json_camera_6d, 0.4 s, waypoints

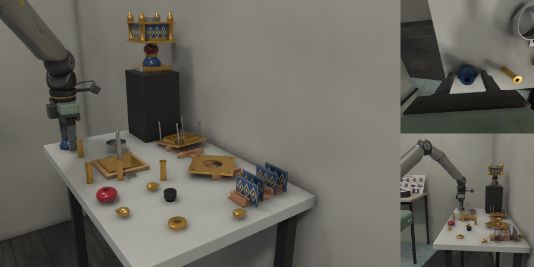R -371 24 979, -1 95 32, 57 27 -77, 65. Base. Camera 357, 1 -95 -32
{"arm": {"position": [-0.371, 0.024, 0.979], "rotation": [0.819, -0.178, 0.546, 0.574, 0.268, -0.774], "gripper": 0.065}, "base": [0.000, 0.000, 0.000]}

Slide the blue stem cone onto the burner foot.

{"arm": {"position": [-0.371, 0.024, 0.978], "rotation": [0.819, -0.179, 0.546, 0.574, 0.269, -0.773], "gripper": 0.013}, "base": [0.000, 0.000, 0.000]}
